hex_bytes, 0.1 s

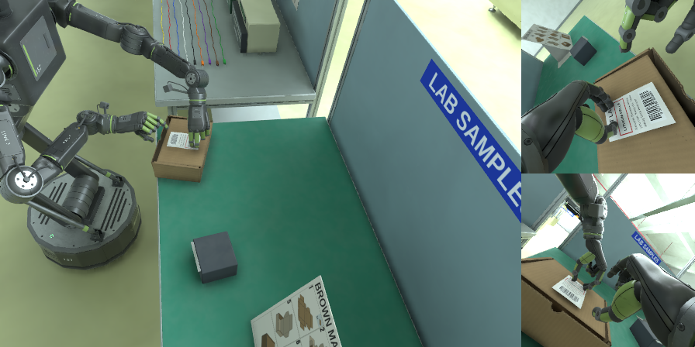R -264 963 953, 73 68 2, 67 -73 13, 44, tips 16 5 124, 15 84 126, 6 44 75, -10 40 66, -22 40 59. L -144 1025 989, 0 100 -2, -11 2 99, 27, tips 16 -28 123, 23 -71 125, 6 -69 124, -10 -41 64, -21 -39 59. Base. Camera 1117, 7 77 64, 100 -10 0

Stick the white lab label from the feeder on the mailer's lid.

7107DE7AC8E58807429397FE7F27FD80082F8008008008007F48007FF800800800800800800800800800A9D800800800800800800800800800800800800800800800800800800
